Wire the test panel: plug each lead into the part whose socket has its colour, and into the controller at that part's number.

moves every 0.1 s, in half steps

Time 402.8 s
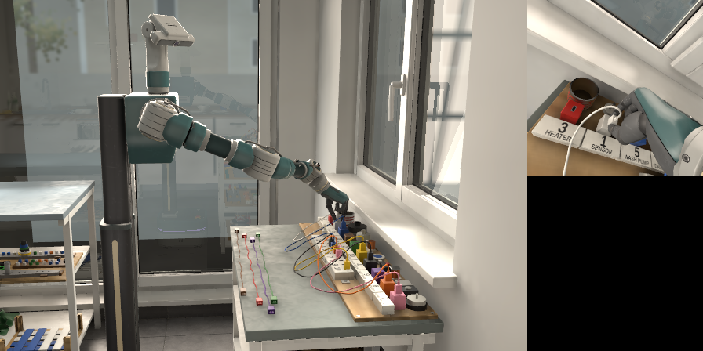C512 R574646739505599514600495496002t512535623i516560625m506545563r490543556l478541551e500579667

R496526498498492502500
R498528498500494502500
R496528498500498504500
R496530498498502504500
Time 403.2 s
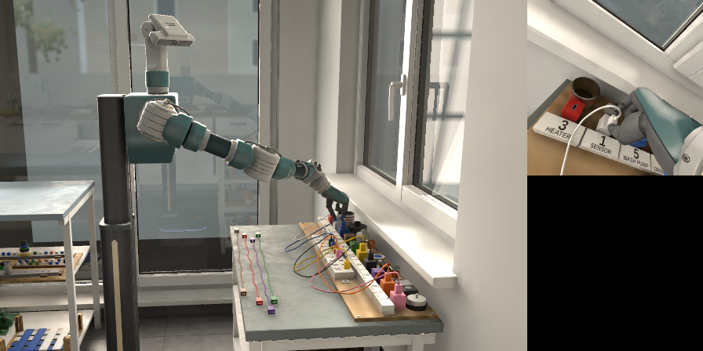C512 R574646738504599514600496500002t513535623i516560625m506545563r490543556l478541551e500579666

R496530498498504502500
hold
hold
R498514500
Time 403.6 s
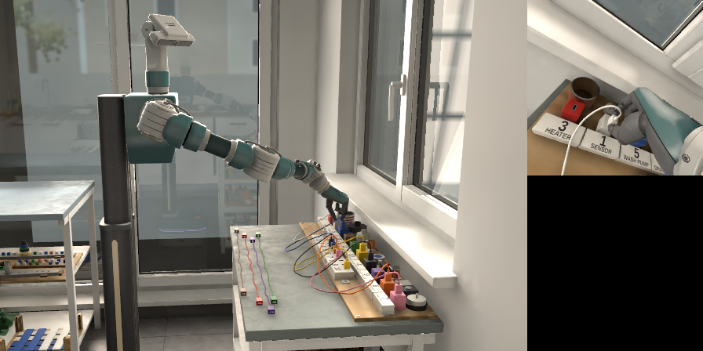C512 R574646739505599514600495498002t513536623i516560625m506545563r490543556l478541551e500579667

R500502502
R500496502
R498494502
hold
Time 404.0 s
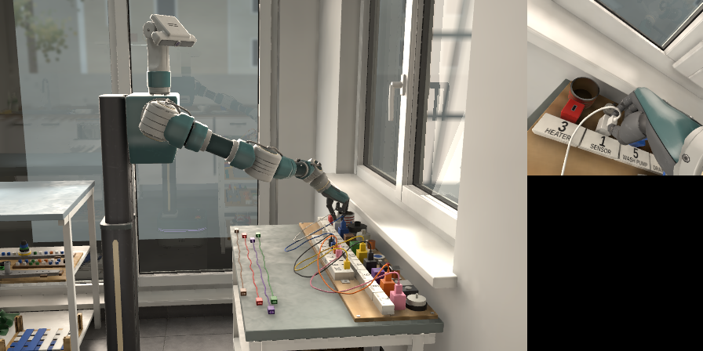C512 R574646739504599513600497498003t513535623i516560625m506545563r490543556l478541551e501579666

hold
R498498502
R500502502t505529487i505471486
Rt502510497i502490497
Rt500499500i500501500
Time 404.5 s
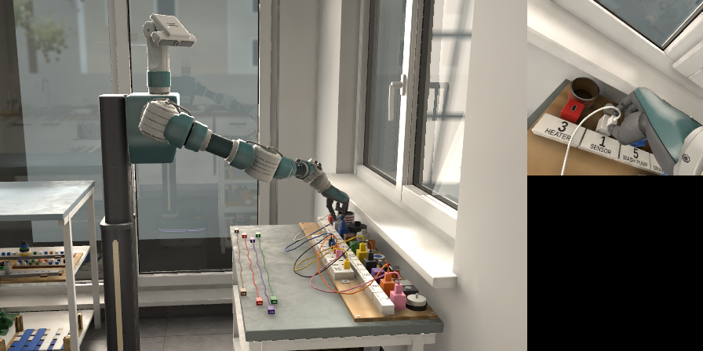C512 R574646739504599513600496498003t513534624i516560625m506545563r490543556l478541551e501579666

Rt500499500i499501500
R498502502t500499500i499502500
Rt500499500i499502500
Rt500498499i500504500
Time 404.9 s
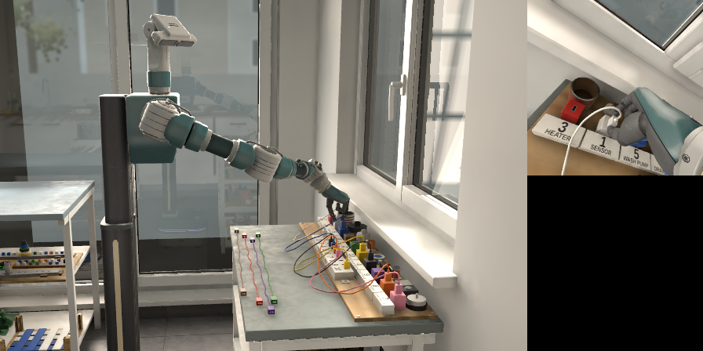C512 R574646739504599514600496498008t512531624i516562625m506545563r490543556l478541551e500579667

Ri500502500
R496494500e502492502
R494474500t501498501m500499503r500499502l500500501e508482494
R488450499t502499501r500499504l501497503
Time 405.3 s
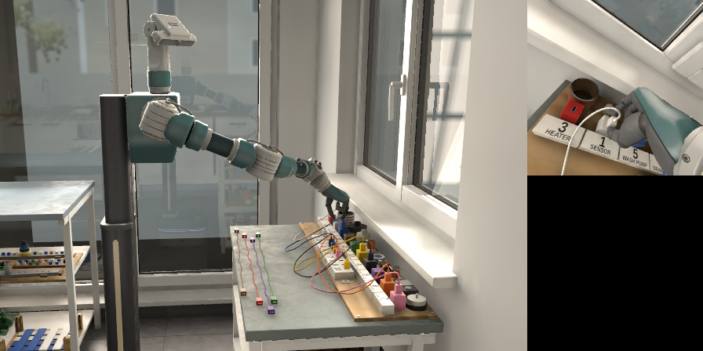C512 R574644739504599514600496498011t512529623i516564625m506545564r490542556l478541552e501577666

R466434494502498500500i499501500m500499507r500497505l501498505
R443428485506498502500m500500505r500499506l501499503
R419444478514498501500t501500500m500500504l500500502
R404460475520498501500m500500502r500501503l500500502e497506410
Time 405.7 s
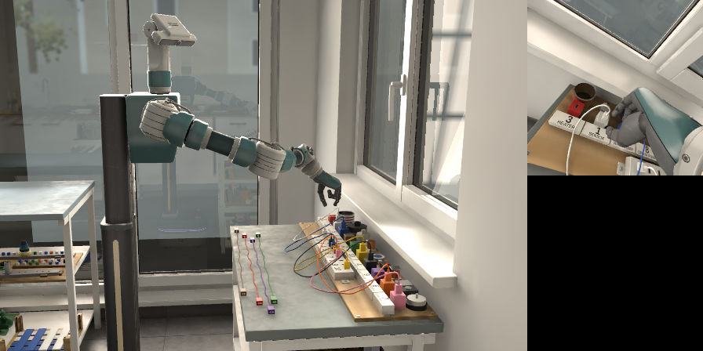C512 R563630736504598519600496499011t514528624i515566625m506544570r490540563l478539556e504575652

R396478474522498501500m500500502r500500502
R394488474522498503500m500500502r500500502
R392498474524498503500m500500502l501500502
R392502474526498503500m500500502e464534422
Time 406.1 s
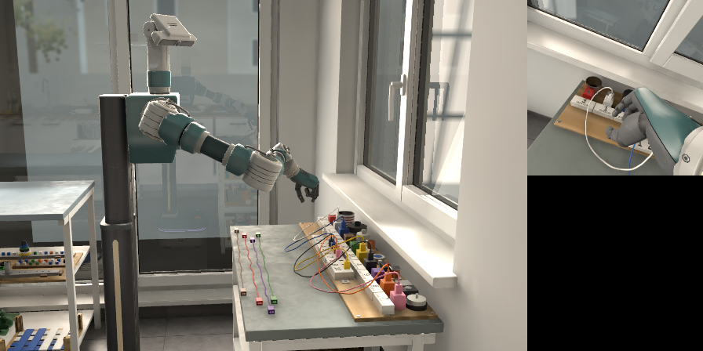C512 R545626732504594533600496499011t515529624i515566625m506544572r490541565l478539558e499580633

R392508472526498503500m500500502e458536426
R392514472526496503500l500500501e450540431
R392522474526496501500e442544433
R396530476524498501500e437544439
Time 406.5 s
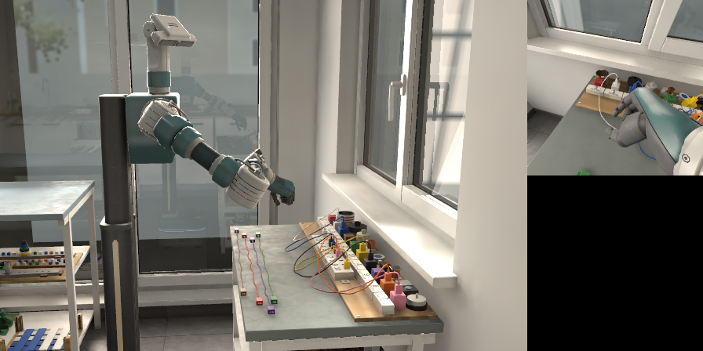C512 R519628725503585552600496500011t515529624i515566625m507544574r490541566l479539560e489589618

R405546477522498501500e429548446
R417562481522498501500e425546452
R439580487516498501500
R462586492510498501500
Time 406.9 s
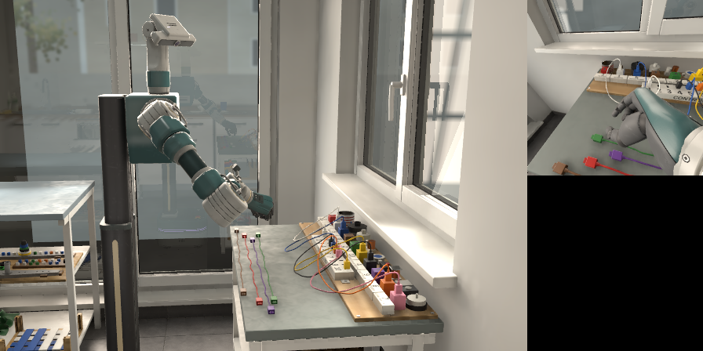C512 R503639721502577564600496501011t515528624i515566625m507544574r490541566l479539560e474599608

R482578497
R492558498502500500500e478518499
R498530500
R498510502
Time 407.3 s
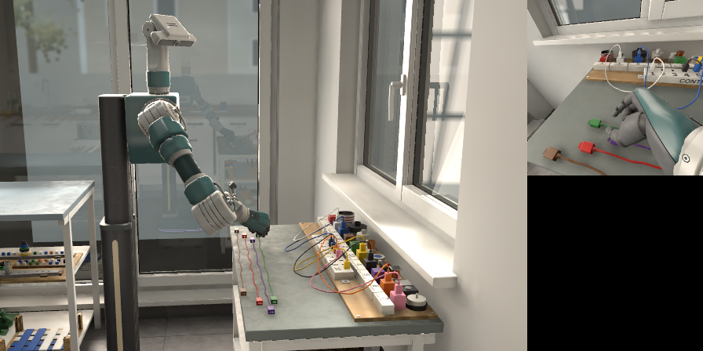C512 R499654720501575566600497502011t515528624i515566625m507544574r490541566l479539560e468604608

R498500502
hold
R498500504
R499502520
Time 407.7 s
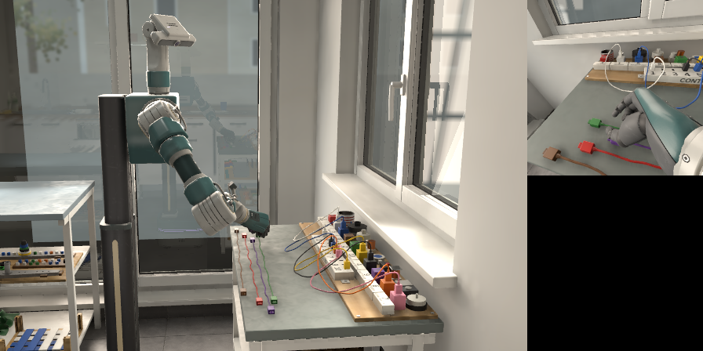C512 R499654721501575566600497502011t515528624i515566625m507544574r490541566l479539560e468604608

R498506538
R496516544
R496526540e504518538
R497530524
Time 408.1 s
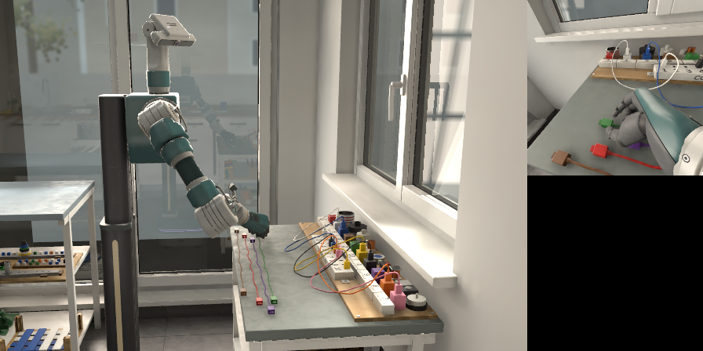C512 R499657728501575566600497502011t515528624i515566625m507544574r490541566l479539560e469608616

R499526510
hold
R496506500
Rt498499501
R498504502t498502501i501495500
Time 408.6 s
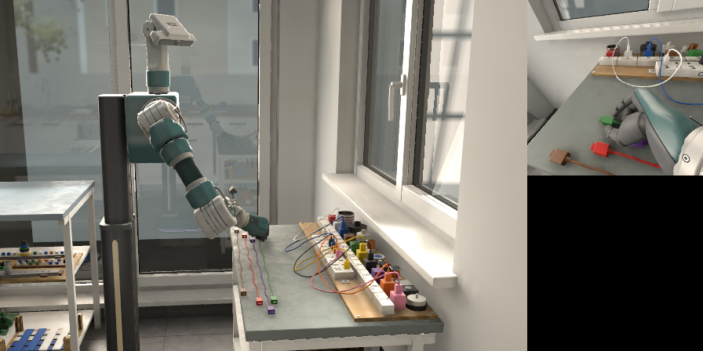C512 R499660729501575566600497502010t517530624i515566625m507544574r490541566l479539560e468609617

Rt498502501
Rt498503500i501495500
Rt497504500i500495500
Rt498503499i500497499
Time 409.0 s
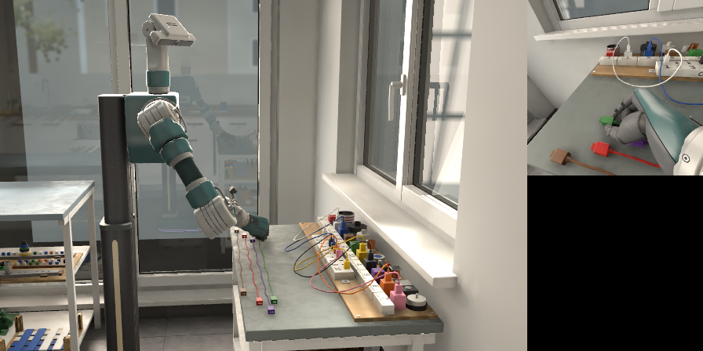C512 R499660729501575566600497502005t518532625i516561626m507544574r490541566l479539560e468609618

Rt498507497i501492497m500500498r500500498l500500498
Rt499512496i502488496m500500497r500500497l501500497
Rt499513496m500500497
Ri502489496m500500497r500500497l501501497
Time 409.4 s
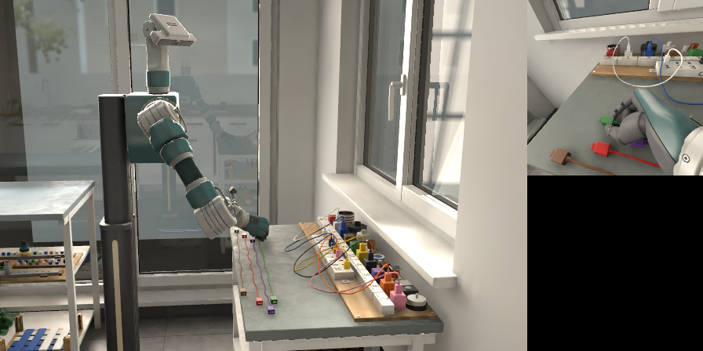C512 R498660730501575566600497502004t518532624i516560625m507544572r490541563l479539557e468609618

Rm500500497r500500497
Rm500500497l500500498
Rt498512496m500500497r500500497l500500498
hold
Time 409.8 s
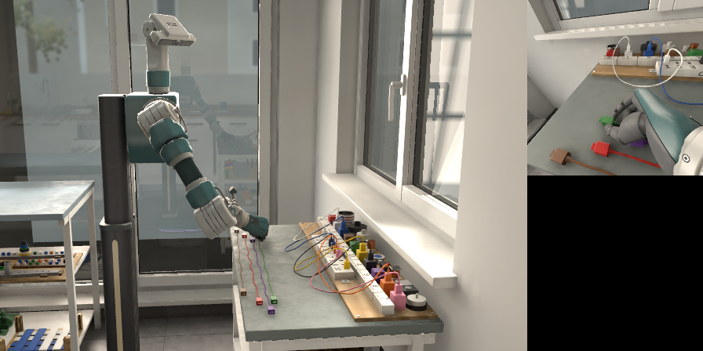C512 R498661730501575566600497502004t518533624i516560625m507544567r491541559l479540554e468609618

R500490500t498514496i502487496m500500497r499501497l500501498
R500468500t498515495i502486495m500500497l500501498
R502438498496500498500t500513496i502488496m500500497e526478493
R502416494488500499500t501507498i501493498m500501497r500501498l500501499e542466496
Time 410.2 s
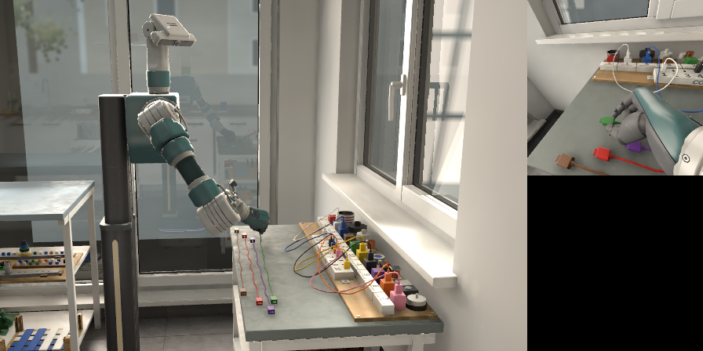C512 R499654729502576565600497502004t516533624i516560625m507544564r490541557l479541552e471607617

R507410488478500499500m500501499e552458501
R515416481470498500500t501508498i501492497r500502499e559450509
R525430473466498498500t501510497i501490496e559446511
R532444466464498498500t501512497i502488496
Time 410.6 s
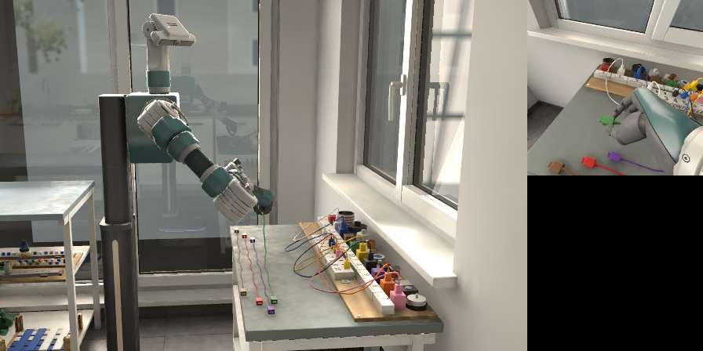C512 R504635724502588547600496503005t516533624i516560625m507545563r490543556l478542551e482597618

R538456464464498498500t501514496i502487496m500500499
R544466464462498498500t501515495i502486495
R546476463462498498500t501512496i501488496
R546482465464500498500t501507498i501492498l500500499
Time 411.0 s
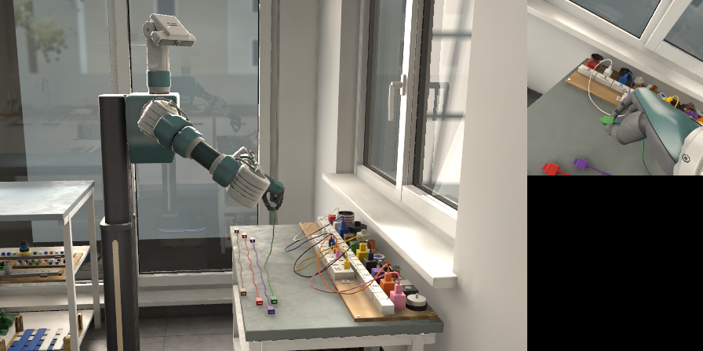C512 R514629714502598522600497505004t516533624i516560625m507545562r490543556l478542551e491587620

R548486467464500498500t501505498i501494498m500500501e531458514
R550488469464500498500r500500501l501500500e531456516
R552492469464498498500r500499501l501500501
R552494469464498498500t500506499m500500501
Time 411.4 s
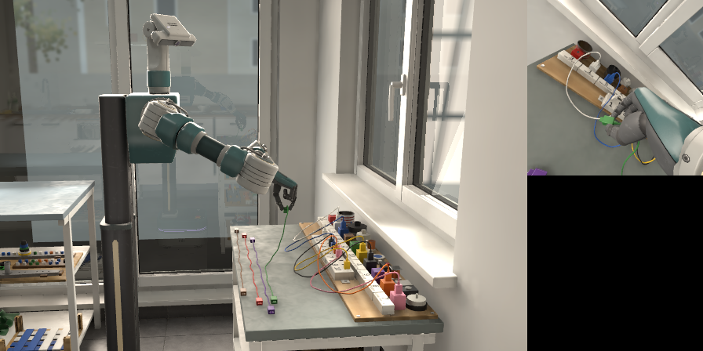C512 R523627707503600499600497507005t517533624i516560625m507545563r490543557l478542551e497579624

R554496471464498498500
R556498471464500498500
R562500471464500496500
R566504470464498496500t501508498i501493498
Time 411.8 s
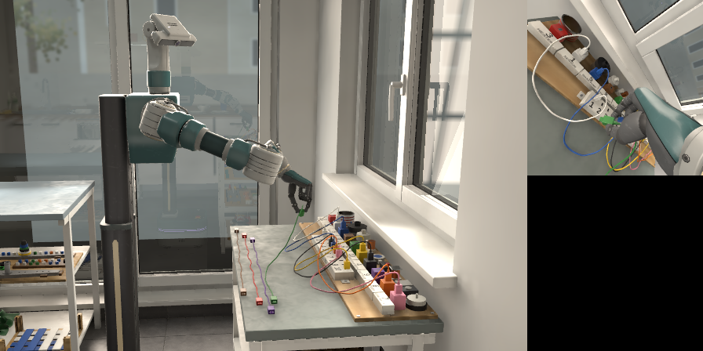C512 R538627698504595470600498508005t517532624i516560625m507545564r490542557l479542552e501573629

R573510472468498498500e516476527
R581520474472500498500t500509498i501492498e514480527
R573536478482500497500t500507498i501493498
R549560487492500498500t500508498i501491498m500500499r500501499
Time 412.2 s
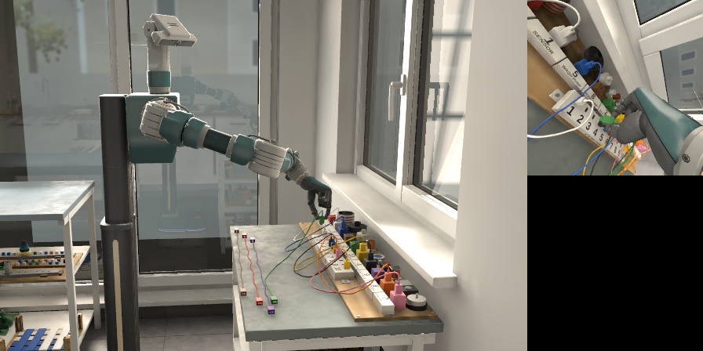C512 R554633692505588454600499509005t517533624i515561625m507545564r490542557l479542552e504570635

R524570495t501510497i502489497
R508562500t501511496i502488496l500500499
R502542508t501513495i502487495
R505518514t500511496i501488496
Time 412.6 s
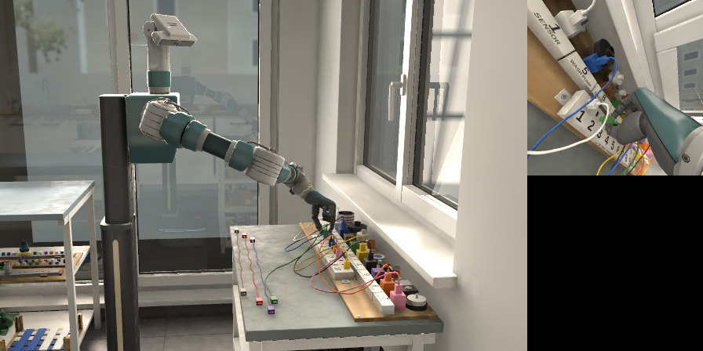C512 R557644692505588453600499509004t518533624i516560625m507545563r490543556l478542551e502576638

R509504518t500507498i501494498
R511498521t500506499l500500501
R507498514m499500501
R498496500t498506498r500499501
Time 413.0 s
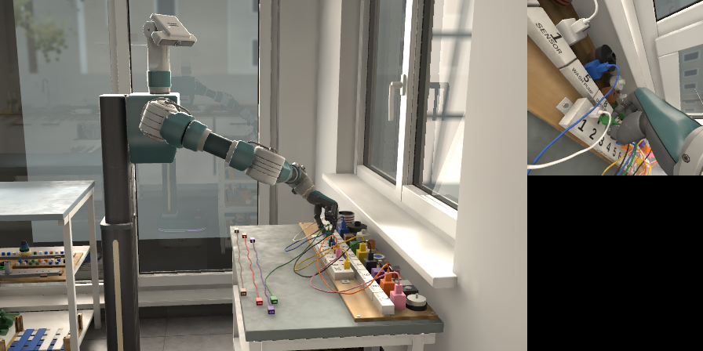C512 R559644695505588453600499509005t517532624i516560625m506545563r490543556l478542551e502576642

R494496494
R496498496
hold
hold
hold
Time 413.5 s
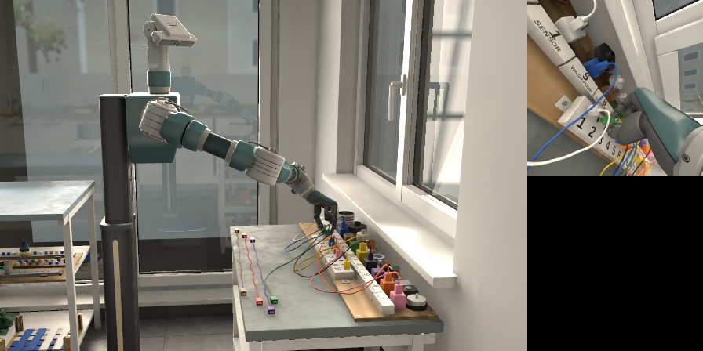C512 R558644694505588454600499509005t516532624i516560625m506545564r490542557l478542552e502576641

R496502504490500497500e505494520
R496504508482502495500
R497506510480502495500
R496508508484502495500
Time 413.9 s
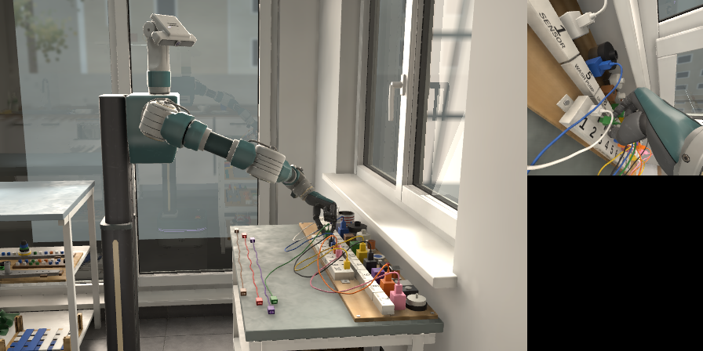C512 R558645695507583445600498508005t515532624i516560625m506545564r490542557l478542552e503576646

R496508504
Rt500506499m500499501l501499501
R498502500498500500500
R498502500t501508498i501492498m500500501
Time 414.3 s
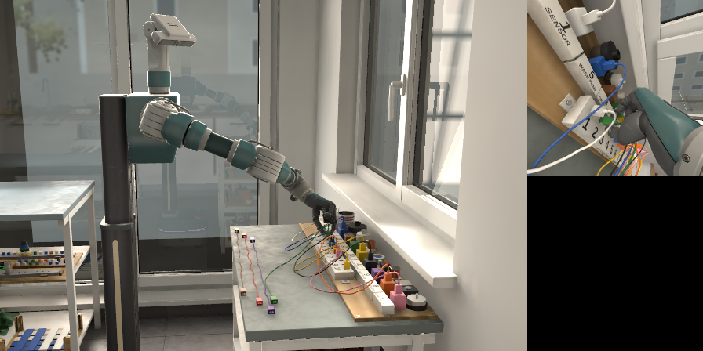C512 R558646695508581442600496508005t515532624i516560625m506544564r490542557l478541552e503577649

Rt501509498i501491498m500501499l500501499
Rt502510497i502490497r500501499
R496502502502500500500t502513496i502487495
R498502502514500501500t502515495i503484494
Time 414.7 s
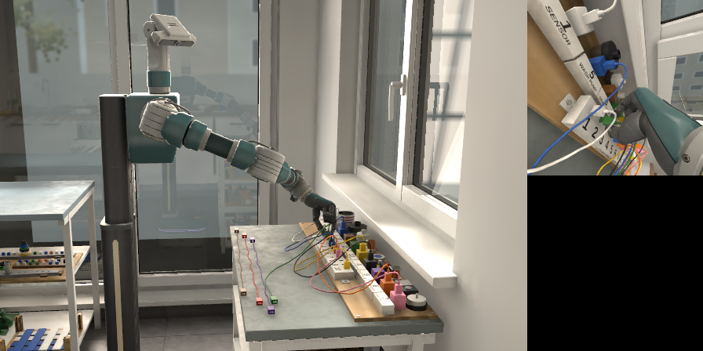C512 R558646695508581441600496508004t515533624i516560625m506545563r490543557l478542551e503577649

R498502502528500502500m500500499
R496502500534500504500
R496502500534500504500
R498502502534500504500
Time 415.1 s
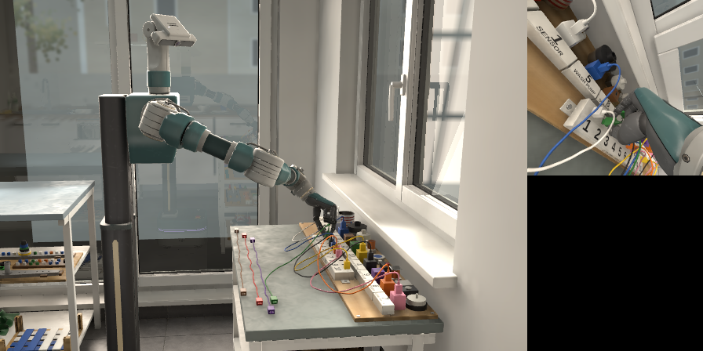C512 R558646696506592460600497507004t512534624i516560625m506545563r490543557l478542551e502578639

R498502500536500504500e489502451
R498500498536500502500
R498500498536500502500
R498502498534500504500
